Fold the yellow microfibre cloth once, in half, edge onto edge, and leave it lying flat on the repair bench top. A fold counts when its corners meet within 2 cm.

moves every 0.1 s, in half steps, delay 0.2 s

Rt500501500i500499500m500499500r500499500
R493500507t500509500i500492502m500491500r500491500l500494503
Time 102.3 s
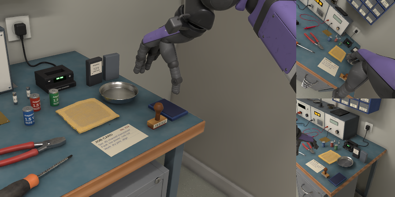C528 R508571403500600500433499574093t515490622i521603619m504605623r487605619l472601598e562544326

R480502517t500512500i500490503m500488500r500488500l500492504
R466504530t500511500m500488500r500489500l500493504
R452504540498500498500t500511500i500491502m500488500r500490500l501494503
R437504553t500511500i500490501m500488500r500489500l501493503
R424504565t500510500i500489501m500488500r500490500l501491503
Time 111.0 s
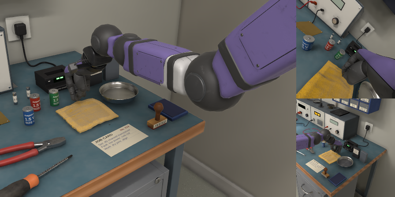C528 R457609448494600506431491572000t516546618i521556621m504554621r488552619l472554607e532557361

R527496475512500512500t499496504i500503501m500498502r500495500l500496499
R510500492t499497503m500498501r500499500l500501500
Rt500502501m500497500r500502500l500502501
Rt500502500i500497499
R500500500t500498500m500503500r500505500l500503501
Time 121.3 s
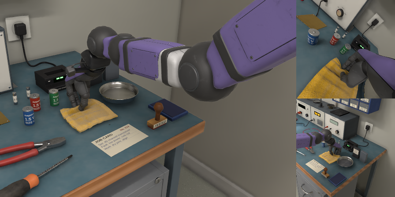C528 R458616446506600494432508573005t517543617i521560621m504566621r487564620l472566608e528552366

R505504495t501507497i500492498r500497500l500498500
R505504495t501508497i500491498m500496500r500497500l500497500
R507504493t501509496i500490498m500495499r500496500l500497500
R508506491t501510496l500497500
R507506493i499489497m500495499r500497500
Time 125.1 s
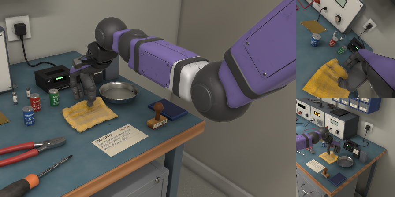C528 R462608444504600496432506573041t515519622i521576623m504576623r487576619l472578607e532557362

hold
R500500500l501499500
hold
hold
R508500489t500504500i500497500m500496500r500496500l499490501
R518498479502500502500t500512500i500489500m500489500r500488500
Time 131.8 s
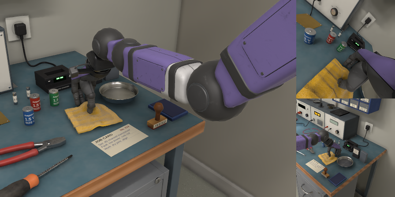C528 R462615446502600497439504579045t514518622i521578623m504577622r487578619l472579607e530557361

R503502496t500504500i500496500m500497501r500496500l500497501
R503500496t500503500i500496500m500496500l500498500
R503500496t500504500i500495500m500495500r500497500l501497500
R503500496t500501500i500499500m500499500r500495500l500495500
R505500495t501507499i500497500m500498500r500495500
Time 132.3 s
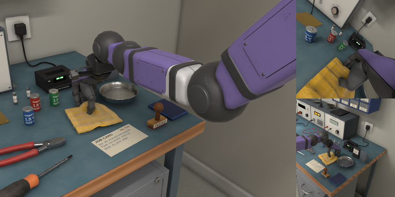C528 R462616445502600497439503579037t515522622i521574623m504574623r487574619l472575607e531557360

Rt501512497i500494499m500497499r500496500l500496500
R503502496t501515496i500492499m500495499
R503500496t501512496i500493499m500495499r500498500l500497500
R503500496i500495499r500498500
R503502494t500504499i500496499m500497500r500497500l500497500
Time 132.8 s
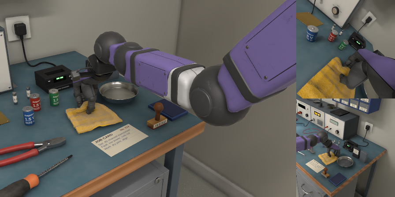C528 R463616444502600497439503579017t516535619i521565622m504569622r487567619l472569608e532558359

R503500496t500503500m500497500r500497500
R503500496i500498500l500498500
R503500496t500502500i500498500m500498500r500498500l500498500
R503500496t500503500i500497500m500498500r500498500l500497500
Ri500497500m500498500r500497500
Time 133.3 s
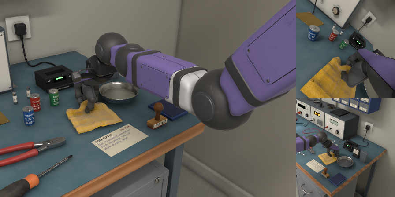C528 R464616443502600497439503579007t516541618i521561621m504565622r487564619l472566608e533559358

R502500498t500504499i500496500m500497500r500497500l501497500
Rt500504498i500495499r500497500
Rt500505498i500494499m500497500r500497500l500497500
Rt500506498
Rl500498500
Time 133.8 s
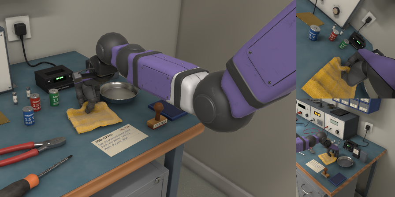C528 R464616443502600497439503579004t516541619i521560622m504561622r487560619l473562608e533560358

Rt501508497i499493498m500497499r500498500l500498500
Rr500497500l500498500
Rl500498500
Rm500499500
hold
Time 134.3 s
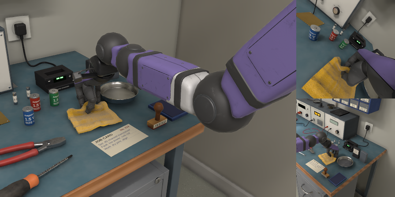C528 R464616443502600497439503579002t516542619i521559622m504558621r487556619l472558608e533560358

hold
R500494498502502502500
R501484496507504505500
R503476494511506508500t501508498
R505472493514506511500
R508474489518508514500
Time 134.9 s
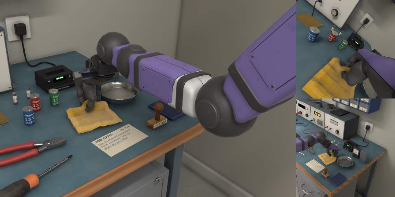C528 R464613442499600501441498580002t516542619i521559622m504558621r487555619l472557608e535562355

R511480484522508514500
R510484480522508514500i500492498
R510484482522506514500
R509488485516504511500
Rt501509497i500491498m500498500r500499500l500498500
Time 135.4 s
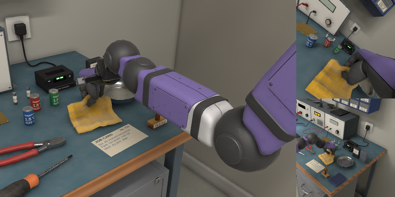C528 R466607439487597520448476582001t516542620i521559622m504558621r487555619l472557608e542569342

hold
Rm500497499r500498500
Rt501511495i499491497m500497499r500498500l500499500
Rm500497499l500499500
hold
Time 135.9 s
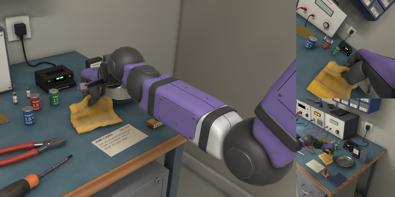C528 R467607438485596523449473581000t515542620i522558622m504557622r487553619l472555607e543570340

hold
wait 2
R506506491511500506500
R512512482520502514500
R517522475524502515500
R514522480524500515500t502510496
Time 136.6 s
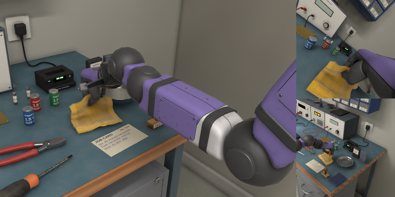C528 R467607437482594528450467580000t515543620i521558622m504556622r487553619l472554607e546572336

R511524486518500512500
R509528487511500508500
R501518494
hold
R500500500502500500500
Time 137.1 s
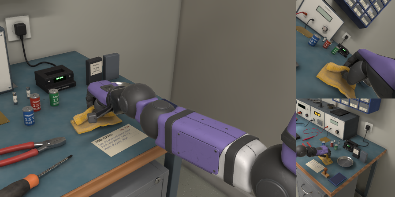C528 R470612433474587541454451574000t515543620i521558622m504557622r487553619l472554607e552574330

hold
hold
R500500502487500491500
R500500502476500485500t501505498i499494499m500499500r500502500l500502500
R500496502471500482500t500497500i499500500m500503500r500507500l500505501
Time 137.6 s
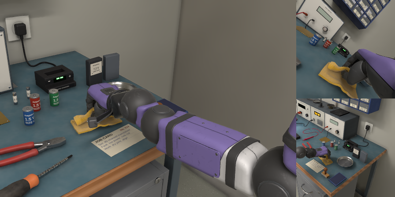C528 R470613433474587542454451574000t515543620i521558622m504557622r487553619l472554607e551574330

R505500495471500480500t500491502i500504501m500506501r500509500l500508501
R508500491475500483500t500491502m500506501l501506500
R508500489478500486500t501492502i500504501r500504500l501505500
R513500486483500491500t500497500m500501500r500502500l500504500
R513500486489500494500i500501500l500502500
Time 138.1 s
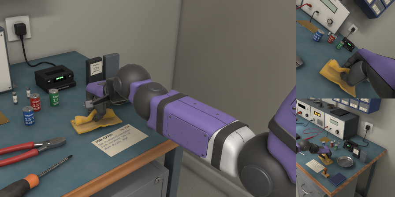C528 R471614431488597520449477583013t515534622i521562623m504562623r487561619l473562608e547572336

R513500484493500495500
R511500486494500497500i500499500
R511500488496500497500
R510502492496500497500
R503500494
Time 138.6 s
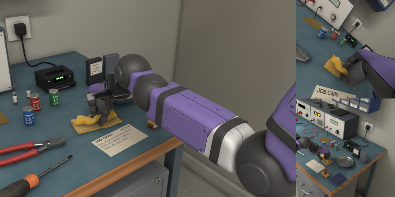C528 R475614427492599511448486584015t515532622i521563623m504563623r487563619l473564608e548572335

hold
hold
hold
Rt500499500i500501500m500501500r500501500l500502500
R503498494i500502500m500502500r500502500
R508496489t500498500i500503500m500502500r500503500l500503500
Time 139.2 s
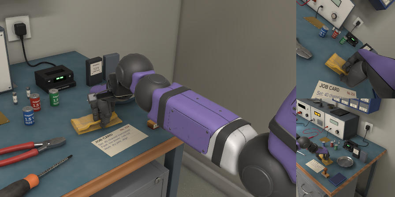C528 R476614426494599510447488584015t515532622i521562623m504563623r487563619l473565608e548572334

R511498484r500502500
R514498482t500498500i500502500m500502500r500502500l500502500
R514494480
R514492480
hold
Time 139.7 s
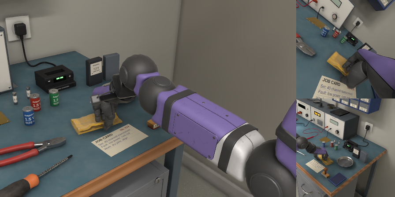C528 R478613422493599510447488584021t515530622i521566623m504566623r487566619l473568608e551574331

hold
hold
R500500500
R500498498t500495500i500504500m500504500r500504500l500504500
R503486493498498498500t500487500i500512500m500512500r500510500l500509499
R509472483t500481500i500518500m500514500r500517500l501512498
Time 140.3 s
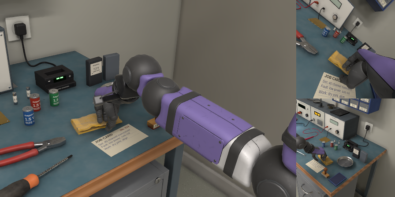C528 R479612421493599510447488584022t515529622i521566623m504566623r487567620l473569608e552574330

R519456477502500500500m500514500r500515500l500512498
R528450469506500503500r500509500
R536444462509500506500
R538442461511500508500l500503499
R538446462513500509500
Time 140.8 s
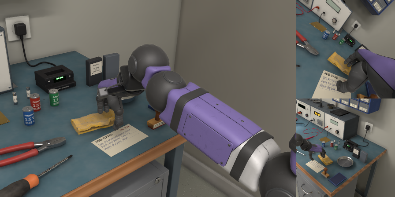C528 R484602415493599512447486584059t515510622i521584623m504584623r487585620l473584606e557575324

R533454468513500509500
R525464474509500506500l500500501
R518474483506500503500
R510486492
Rl500501500
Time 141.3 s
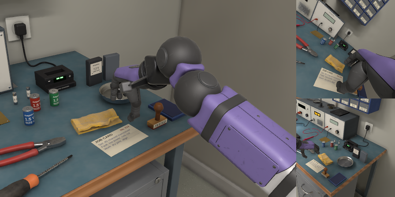C528 R492590407486597522448474582060t515510622i521584623m504585623r487586620l473586605e565576314

R500500500500500500500
hold
R500502502t500503500i500497500m500496500r500497500l500496501
R495508513496500497500t500511500i500489500m500488500r500489500l500489502
R489516524493500497500m500488500r500489500l500490502
R480522539491500494500t500509500i500491500m500493500r500489500l500492501
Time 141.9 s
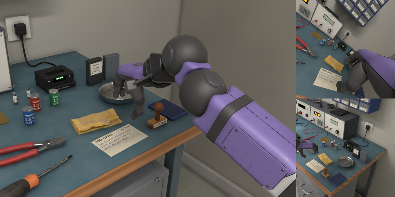C528 R493589406486596523448473581056t515511622i521583623m504582623r487584620l472584606e565576315

R476532548487500491500i500494500m500495500l500495501
R473536558483500491500t500504500
R471540564482500488500t500494500i500497500m500499500
R471542564482500488500t501502499i500496499m500498499
R470542561484500489500t500501500i500499500m500499500
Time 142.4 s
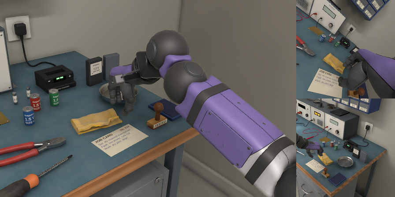C528 R487597418493599511447487584033t515523622i521570623m504570623r487571620l472573608e554574329

R479548543489502492500t501508499i500498500m500498500
R490552522494500497500t501512497i500496499m500497499
R499548504498500500500t500501500i500502500m500501500
R504536501
R507520495t499495502
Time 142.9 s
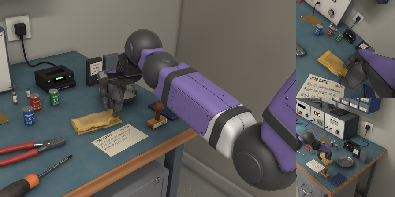C528 R483610429500600500447500585022t516530620i521565622m504568622r487571620l472573608e547571339

R514512492500500500500
R516506491
R518504491
R518504491
R518504493
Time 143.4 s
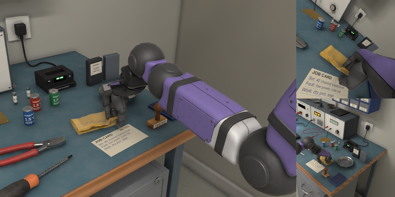C528 R485614428500600500447499585030t515525622i521570623m504570623r487571620l472573608e550572337

R515502495
R513502494
hold
R502500498
hold
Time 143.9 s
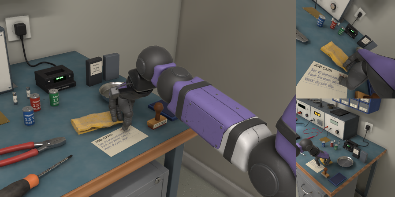C528 R489615426500600501447499585030t515525622i521570623m504570623r487571620l472573608e552573334

hold
R497500506
R494500511
R493498515
R494498511
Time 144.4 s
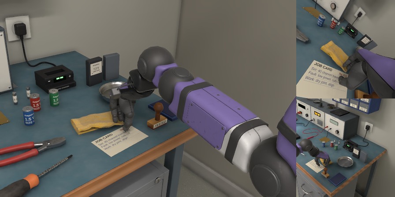C528 R489615426500600500447500585030t515525622i521570623m504570623r487571620l472573608e551573335

R497500507
hold
hold
hold
R500490500
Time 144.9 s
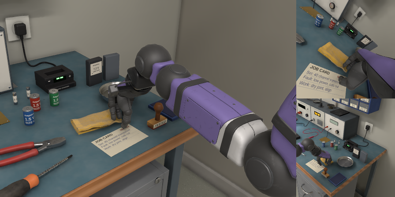C528 R488614429500600500447500585030t515525622i521570623m504570623r487571620l472573608e551572337

R500480500
R500474500
R500474500
R500482500
hold
hold
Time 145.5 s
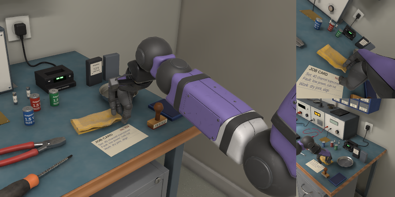C528 R488609429500600501447499585030t515525622i521570623m504570623r487571620l472573608e550572337

hold
R493502505
R486506510498500500500
R481516513
R486524510
R493524505
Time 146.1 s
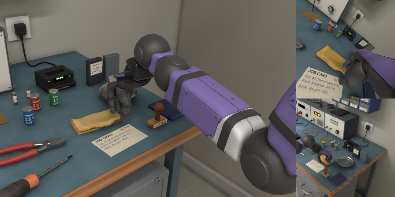C528 R486610430500600500447500585030t515525622i521570623m504570623r487571620l472573608e549571340

R500520502
R499512506
R496506509
R493500515
R493498517
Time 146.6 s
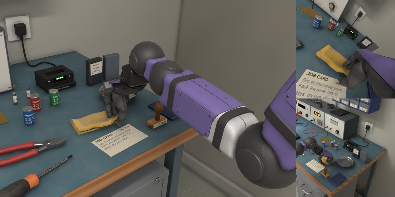C528 R485615431500600499447500585030t515525622i521570623m504570623r487571620l472573608e548571341

hold
R497500504
hold
hold
R500484500
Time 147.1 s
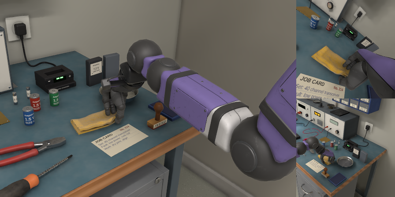C528 R484615434500600500447500585030t515525622i521570623m504570623r487571620l472573608e546570343

R500466498t500496500i500504500m500505500r500504500l500504500
R502446492t500488500i500513500m500513500r500511500l501508499
R506440481502500500500t500480500i500519499m500519500r500517500l501513497
R516442458504500501500t500484500i500515500r500514500
R524452439506500503500t500491500r500509499l500508498
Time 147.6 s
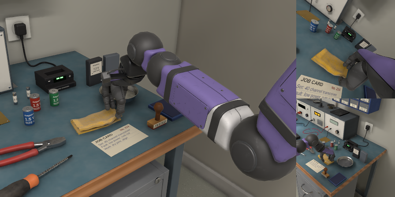C528 R484606433500600500447500585046t515517622i521578623m504579623r487578620l473578607e547570342

R526458428506500503500l499506498
R526460430506500503500r500502500
R520466441504500503500
R517474452504500503500
R514478460504500501500e489500492
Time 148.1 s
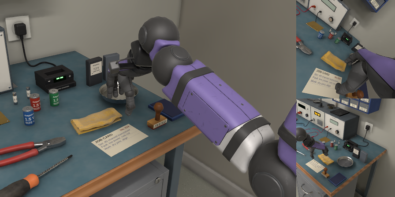C528 R489594417497600505447494585070t515505622i521590623m504590623r487590619l472590604e552574329

R515482464e477498504
R509486473502500500500e474496509
R505496487e482498507
Re491498504
hold
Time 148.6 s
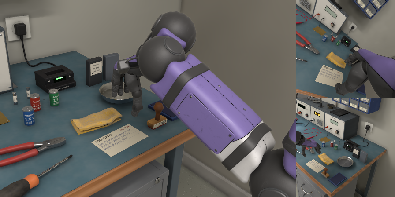C528 R493589408495600508447490585070t515505622i521590623m504590623r487591620l472591604e550574327

hold
hold
R500500500
hold
hold
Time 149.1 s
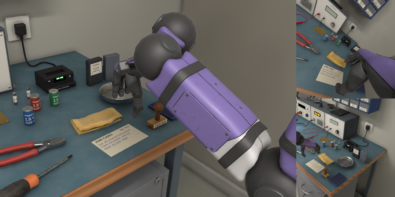C528 R493589408496600508447491585070t515505622i521590623m504590623r487591620l472591604e549574328

hold
hold
hold
hold
hold
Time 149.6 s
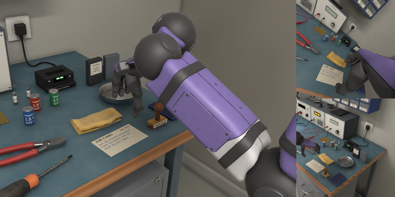C528 R493589408495600508447491585070t515505622i521590623m504590623r487591620l472591604e549574328

done
